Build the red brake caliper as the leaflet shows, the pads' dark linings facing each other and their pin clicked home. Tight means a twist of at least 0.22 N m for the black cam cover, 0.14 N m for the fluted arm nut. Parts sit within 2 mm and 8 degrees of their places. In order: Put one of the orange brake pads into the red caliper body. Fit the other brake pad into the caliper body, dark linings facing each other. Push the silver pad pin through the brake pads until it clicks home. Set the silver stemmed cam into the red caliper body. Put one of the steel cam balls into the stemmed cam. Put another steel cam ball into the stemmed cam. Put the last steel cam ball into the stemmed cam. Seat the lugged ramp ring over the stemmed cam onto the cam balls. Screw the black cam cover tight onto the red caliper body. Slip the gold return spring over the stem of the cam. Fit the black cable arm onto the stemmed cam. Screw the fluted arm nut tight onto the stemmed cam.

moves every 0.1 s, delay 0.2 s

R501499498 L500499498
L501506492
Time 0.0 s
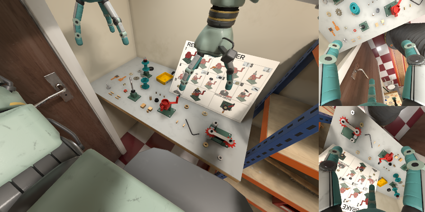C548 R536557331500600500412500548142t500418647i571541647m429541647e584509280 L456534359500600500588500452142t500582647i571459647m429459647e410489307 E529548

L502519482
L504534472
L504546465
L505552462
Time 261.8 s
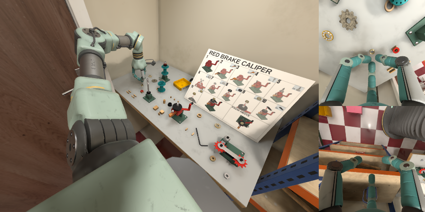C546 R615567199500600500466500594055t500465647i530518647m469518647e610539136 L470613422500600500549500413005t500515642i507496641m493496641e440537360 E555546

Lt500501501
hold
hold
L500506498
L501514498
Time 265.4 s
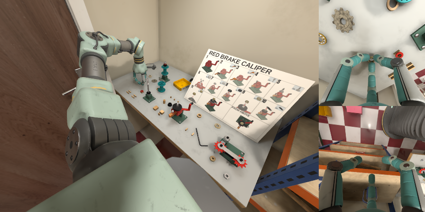C546 R615567199500600500466500594055t500465647i530518647m469518647e610539136 L471616421500600500549500413012t500513646i513493646m488493646e440539360 E555546

L546459471500506500500
L553464467500507500500
L555469463500507500500
L553473456500507500500m507505496
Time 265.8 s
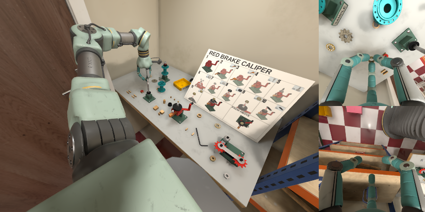C546 R615567199500600500466500594055t500465647i530518647m469518647e610539136 L481605415500600500544500410012t500513646i513493646m488493646e439535359 E555546

L548476450500507500500e510481498
L541478443500507500500e504485497
L535480438499507500500e500488496
L531481435499506499500
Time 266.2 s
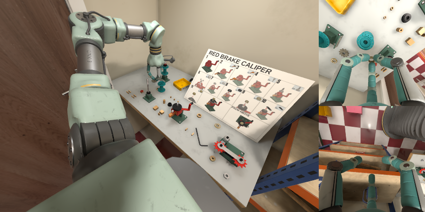C546 R615567199500600500466500594055t500465647i530518647m469518647e610539136 L499596399500600500536501407012t500513646i513493646m487493646e443526358 E555546

L528483433499505500500
L526484432500505500500
L525484431500505500500
L525485431499505499500e514484498
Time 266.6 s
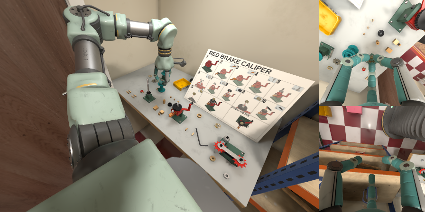C546 R615568199500600500466500594055t500465647i530518647m469518647e610539136 L509591379499600500530501405012t500513646i513493646m487493646e443522357 E555546

L526485432499504499500e520482499
L527489437499504500500e527482501
L526493444e532481501
L519506461499502500500
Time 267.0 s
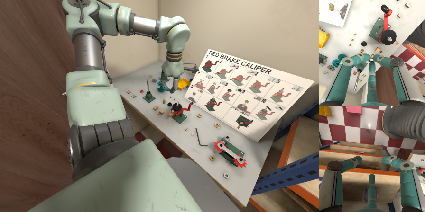C546 R615568199500600500466500594055t500465647i530518647m469518647e610539136 L516587360500600501526501403012t500513646i513493646m487493646e446518356 E555546

L511516478
L503517492
hold
hold
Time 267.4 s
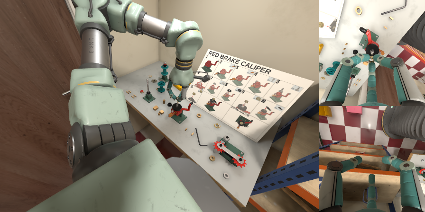C546 R615568199500600500466500594055t500465647i530518647m469518647e609539136 L522589348499600500524500403012t500513646i513493646m487493646e454513357 E555546

hold
hold
L500499499
hold
hold
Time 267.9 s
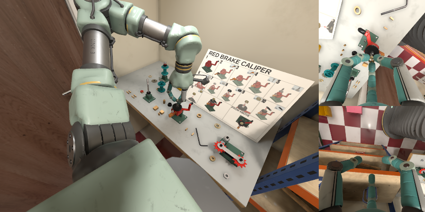C546 R615568199500600500466500594055t500465647i530518647m469518647e610539136 L522591348500600500524500403012t500513646i513493646m487493646e455515358 E555546

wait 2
Li491504495m507504497
L499499500
hold
L498499501
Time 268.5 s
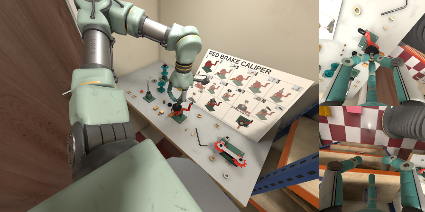C546 R615568199500600500466500594055t500465647i530518647m469518647e610539136 L522591348500600500524500403012t500513646i512493646m487493646e455515358 E555546

Li493505496m508504496
L498499500
hold
hold
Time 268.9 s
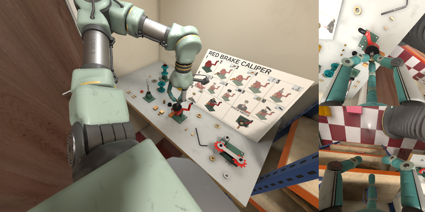C546 R615568199500600500466500594055t500465647i530518647m469518647e610539136 L522591348500600500524500403012t500513646i512493646m487493647e455515358 E555546

L499502499
L500505499
L499508499
L499510499
L499511499
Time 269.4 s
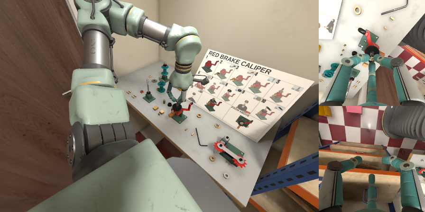C546 R615568199500600500466500594055t500465647i530518647m469518647e610539136 L522593348500600500524500403012t500513646i512493646m487493646e455515358 E555546

L499512499
L499513500
L499512500
L499509500
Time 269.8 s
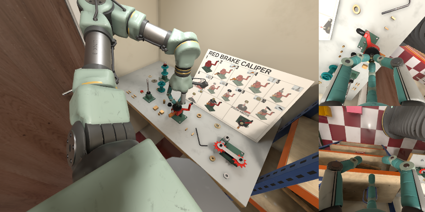C546 R615568199500600500466500594055t500465647i530518647m469518647e610539136 L522596348500600500524500403012t500513646i512493646m487493646e456517359 E555546

hold
hold
hold
Lt500496498i495503497m506503497
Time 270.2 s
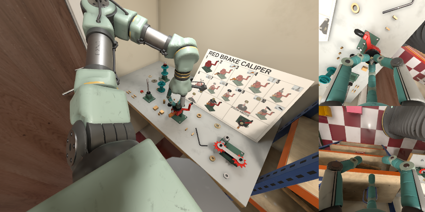C546 R615568199500600500466500594055t500465647i530518647m469518647e610539136 L522599348500600500524500403012t500513646i512493646m487493646e456518359 E555546

Lt500499499i498501499m502501499
Lt500501500i501500500m499500500
Lt500502500i502499500m498499500
Lt500503500i503498500m497498500
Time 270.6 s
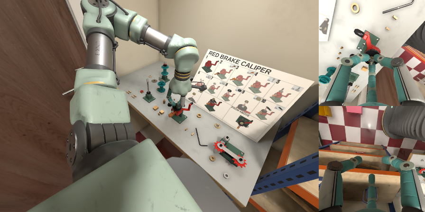C546 R615568199500600500466500594055t500465647i530518647m469518647e610539136 L522599348500600500524500403013t500513646i513493646m487493646e456518359 E555546

Lt500504500i503498500m496498500
Li503498500
Lt500503500m497498500
Lt500503501m497498501
L499499499
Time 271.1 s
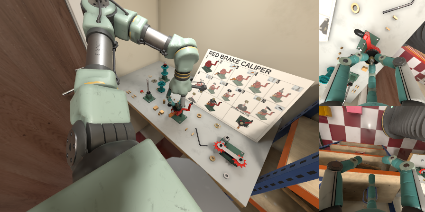C546 R615568199500600500466500594055t500465647i530518647m469518647e610539136 L522599348500600500524500403022t500518646i516491646m483491646e456518359 E555546

Li501499501m499499501
Li499500501
Li499501500
hold
Lt500499500
L499494500
L499485500
L499472500t500501500m500501500
L499459499m501501500
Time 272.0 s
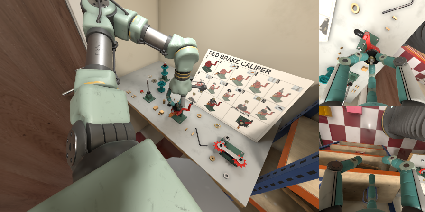C546 R615568199500600500466500594055t500465647i530518647m469518647e610539136 L522599348500600500524500403023t500518646i516491646m482490647e456517359 E555546

L499453499i501499500m501500500e493482490
L499455499
L499465499
L499478500
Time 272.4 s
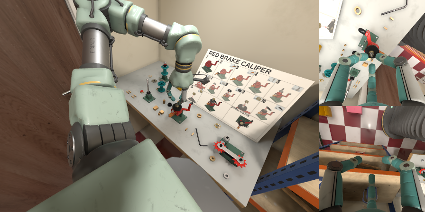C546 R615568199500600500466500594055t500465647i530518647m469518647e610539136 L522589348500600500524500403023t500519647i516491646m483490647e454513357 E555546

hold
hold
hold
L499499499
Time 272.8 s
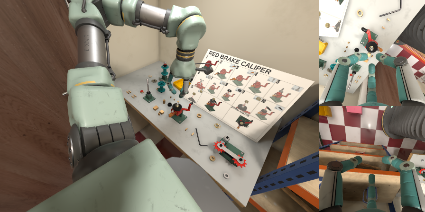C546 R615568199500600500466500594055t500465647i530518647m469518647e610539136 L522580348500600500524500403024t500519647i517490646m483490647e453510355 E555546

Lt500501500
Lt500509503i508496503m492496503
Lt500527506i525486506m475486506
Lt500545504i541476504m458476503
Lt500547498i541476498m456474497
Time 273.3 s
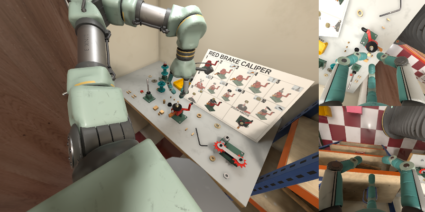C546 R615568199500600500466500594055t500465647i530518647m469518647e610539136 L522580348500600500524500403034t500525649i522488648m478488649e453510355 E555546

Lt500534494i531482494m469482494
Lt500518495
hold
Lt500503499
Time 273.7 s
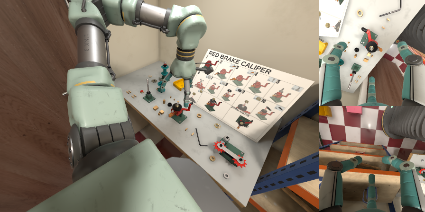C546 R615568199500600500466500594055t500465647i530518647m469518647e610539136 L522580348500600500524500403142t500579648i569460648m431460648e453510355 E555546

hold
hold
B498506494
B495516484
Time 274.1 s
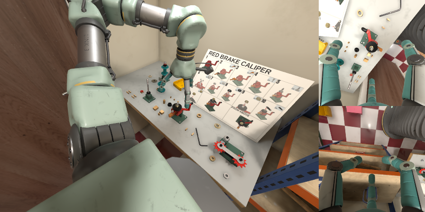C546 R615568199500600500466500594055t500465647i530518647m469518647e610539136 L522580348500600500524500403142t500582647i571459647m429459647e453510355 E555546

B492530472
L494500503500500499500 B489541461
B486552452
B485559444
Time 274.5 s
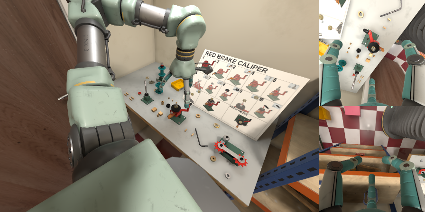C545 R614568200500600500466500594055t500465647i530518647m469518647e608539138 L521580349499600500524500403142t500583646i571459647m429459647e451510356 E555546

B484565439
B484568435
B483568435
B484566437
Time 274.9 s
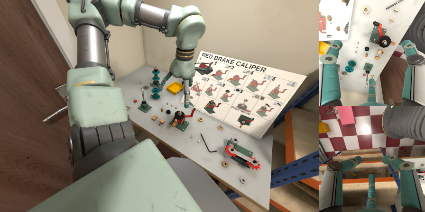C546 R615568199500600500466500594055t500465647i530518647m469518647e610539137 L522580349500600500524500403142t500583647i571459647m429459647e453510355 E555546

B485561442
B486554448
B488545457
B490534467
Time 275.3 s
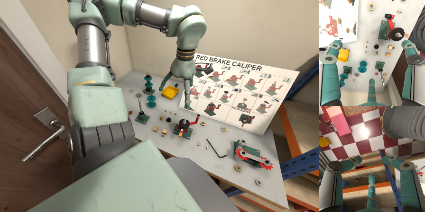C546 R615567199500600500466500594055t500465647i530518647m469518647e611539136 L523580348500600500524500403142t500583647i571459647m429459647e454510354 E555546

B494522479
hold
hold
hold
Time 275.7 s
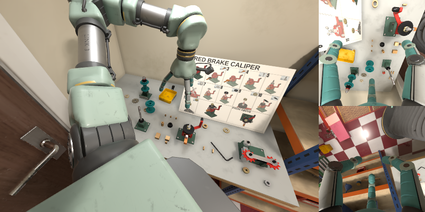C546 R616567199501600500466500594055t500465647i530518647m469518647e611539135 L523580348500600500524500403142t500583647i571459647m429459647e455509354 E555546

hold
hold
hold
hold
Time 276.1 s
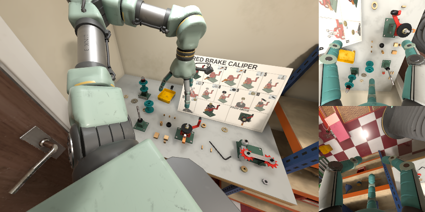C546 R615568199500600500466500594055t500465647i530518647m469518647e609539137 L522580348500600500524500403142t500583647i571459647m429459647e452510355 E555546

hold
hold
hold
hold
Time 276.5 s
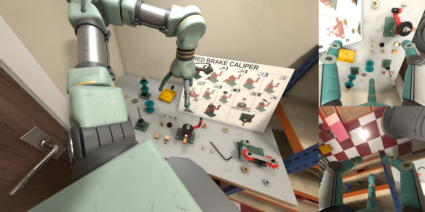C546 R615568199500600500466500594055t500465647i530518647m469518647e610539136 L522580348500600500524500403142t500583647i571459647m429459647e453510354 E555546

hold
hold
L494499506500488500500t500491500i493504500m507504500
L489498513500476500500t500487500i490506500m510506500
L483498521500459500500t500489500i491505500m509505500
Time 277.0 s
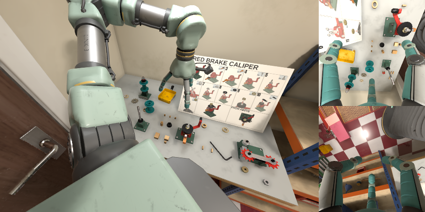C546 R615568199500600500466500594055t500465647i530518647m469518647e610539136 L522580349500600500525500403142t500580647i569460647m431460647e453510355 E555546

L478497527500449500500t500492499i491505499m508505499
L475497531500441500500t500494500i491505500m509505500e477516501
L474497533500438500500t500495500i491505500m509505500e477518501
L476498533501437500500t500494500i490506500m509505500e481518501
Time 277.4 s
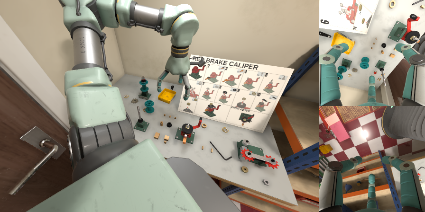C546 R615568199500600500466500594055t500465647i530518647m469518647e610539136 L516580356500600500568500426115t500566646i556468647m444468647e446513354 E555546

L480499533501436499500t500493500i490506500m509505500
L484500533502436499500t500492500i490506500m509505500
L488501533503436498500t500492500i490506498m510506499
L493502533503436498500t500492500i490506494m510506496
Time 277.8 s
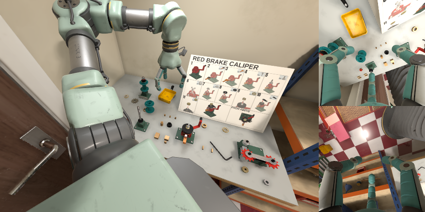C546 R615568199500600500466500594055t500465647i530518647m469518647e610539136 L510580367501600500599499486092t500558647i544474647m455474647e440519354 E555546

L496503533504436497500t500492500i490506490m510506492e502509505
L499504534504436496500t500492500i489506488m511507487
L500505534504437495500t500489494i490506492m510506490
L501505534504437493500t500488491i490506496m510505494
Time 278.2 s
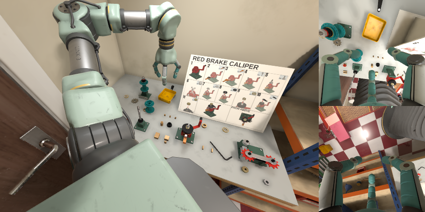C546 R615568199500600500466500594055t500465647i530518647m469518647e610539136 L509581378502600505585496553063t500548647i530483637m469482639e439522356 E555546

L502506533503437492500t500488488m508504498
L503507534504438491500t500488491e507509506
L505509534503440491500t500491495e511508507
L508512534504446491500t500494498e513509508
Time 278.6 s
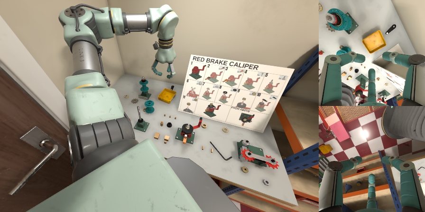C546 R615568199500600500466500594055t500465647i530518647m469518647e610539136 L509583389504599510532489594037t500531634i521488633m479488633e441524357 E555546

L510515532504452491500t500496500
L513518530504460491500t500506502i498501499m501501499
L515520528505467491500t500503501i496502498m504503498
L516521526505473492500t500496499i500499500m500501500
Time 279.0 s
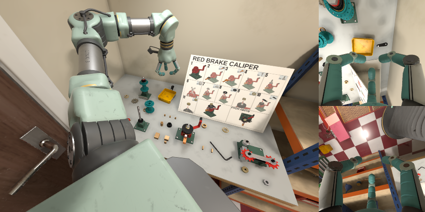C546 R615568199500600500466500594055t500465647i530518647m469518647e610539136 L512588399506598517477485596033t500527633i520489633m480488632e445527359 E555546

L517521525505476492500i501499501m499499501
L517522525504478492500i502499501
L516523523504480492500
L514524521504483493500
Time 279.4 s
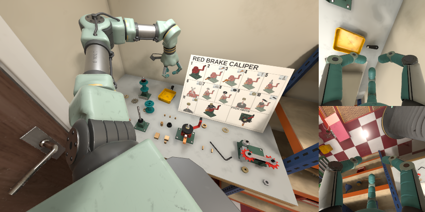C546 R615568199500600500466500594055t500465647i530518647m469518647e610539136 L518595408508597524450484585030t500523632i519488633m480489632e451529362 E555546

L511525518503487495500
L508525514502492497500
L505525510501495498500e516505504
L504525508e515503503
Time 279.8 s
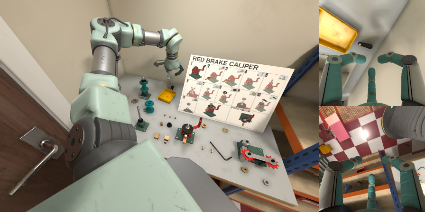C546 R615568199500600500466500594055t500465647i530518647m469518647e610539136 L522603415510595528436484575030t500523632i520488633m480488633e456532364 E555546

L502523506e515500502
L501517504e511500501
hold
hold
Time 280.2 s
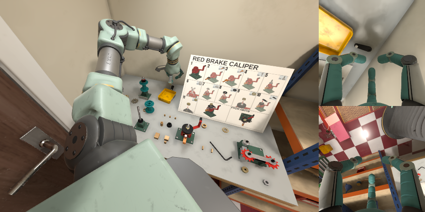C546 R615568199500600500466500594055t500465647i530518647m469518647e609539136 L523611417510595529434485574030t500523632i520488633m480488633e460532364 E555546

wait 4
Lt500498502i498501501m502501501
hold
Lt500498502
Lt500498502i498501501m502501501
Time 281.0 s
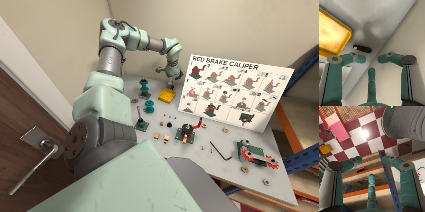C546 R615568199500600500466500594055t500465647i530518647m469518647e610539136 L523612417510595529434485574029t500523633i520489633m480488633e461532364 E555546

Lt500498502i498501501m502501501
Lt500498502m502501501
Lt500498502i498501501m502501501
Lt500498502i498501501m502501501
Lt500498502m502501501
Lt500498502i498501501m502501501
Lt500498502m502501501
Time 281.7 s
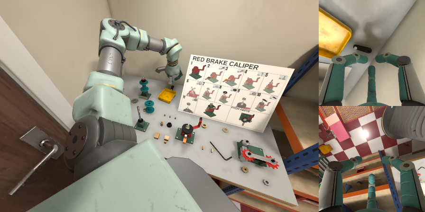C546 R615568199500600500466500594055t500465647i530518647m469518647e610539136 L523612417510595529434485574019t500517638i515491635m485491636e461532364 E555546

Lt500498502i498501501m502501501
Lt500497501m502501501
Lt500496500i498501500m502501500
L500502501t500496499i498501500m502501500
L502508506t500495499m502501500e515500502
L505515510t500496499i498501500m502501500e521500502
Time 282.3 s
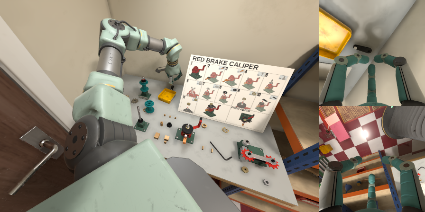C546 R615568199500600500466500594055t500465647i530518647m469518647e610539136 L523612417510595529434485574012t500513641i513492637m488492637e461532364 E555546

L506519513t500496499i498501500m502501500e528501503
L506519513t500496499i498501500m502501500e526504503
L504518510t500496499i498501500m502502500e522505502
L502514506t500496499i498501500e517505502
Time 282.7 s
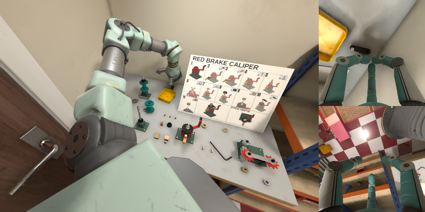C546 R615568199500600500466500594055t500465647i530518647m469518647e610539136 L525617420510595529434485574005t500507639i511493637m490494637e467533365 E555546

L501510503t500496499i498501500m502501500e513503501
L500508501t500496499i498502500m502501500e510503501
L499507499t500496498i498502500e506502500
L500505499t500496498i498502500m502502500
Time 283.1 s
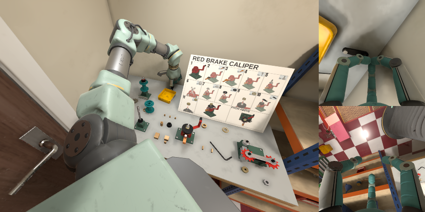C546 R615568199500600500466500594055t500465647i530518647m469518647e609539136 L526621423510595529434485574002t500504639i509494637m491494637e471533365 E555546

Li498502500
Lt500496498i498502500m502502500
L499500499t500497498m502502500
Lt500497499
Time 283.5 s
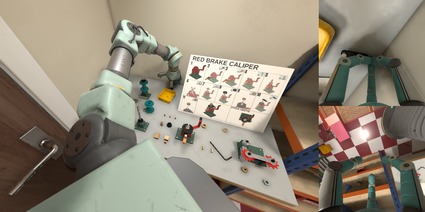C546 R615568199500600500466500594055t500465647i530518647m469518647e609539136 L526623423510595529434485574000t500504640i508495638m492494639e472534366 E555546

Lt500497499i498502500m502502500
Lt500497500
Lt500498500m502502500
Lt500499501i499502500m502502500
Lt500500502i499503500
Lm502502500
Lt500501502i499504500m502502500
Lt500502502
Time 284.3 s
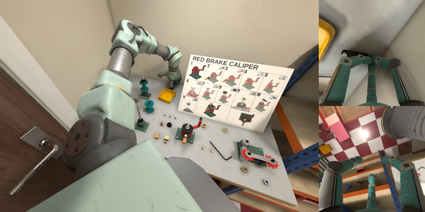C546 R615568199500600500466500594055t500465647i530518647m469518647e610539136 L526623423510595529434485574000t500505644i507496639m492494641e472534366 E555546

Li499502500m502502500
Lt500501501i498501500
Lt500501501i497500500m502501500
L494501500t500500501i497499500m502501500
L490501501i496498500m502501500
L486501502m502501500
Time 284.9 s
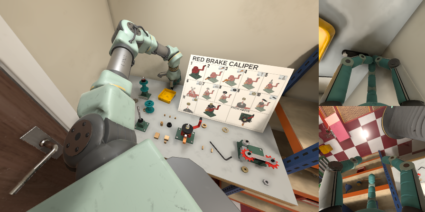C546 R615568199500600500466500594055t500465647i530518647m469518647e610539136 L526623423510595529434485574000t500507646i506497640m492496643e472534366 E555546

L484501502t500500501m502501500
L483501503t500501501i498501500m502501500
L484501503500500500500t500503501i499503500m502501500
L488502502t500504501i499503500
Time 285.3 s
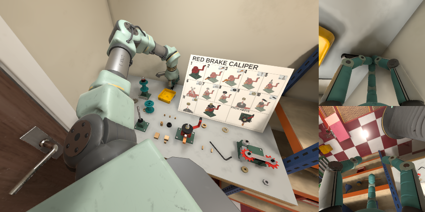C546 R615568199500600500466500594055t500465647i530518647m469518647e609539136 L523623424510595529434485574000t500507647i505495640m492495644e469534366 E555546

Lt500505501m502501500
Li498501500m502501500
Li498501500
Lt500503502m502501500
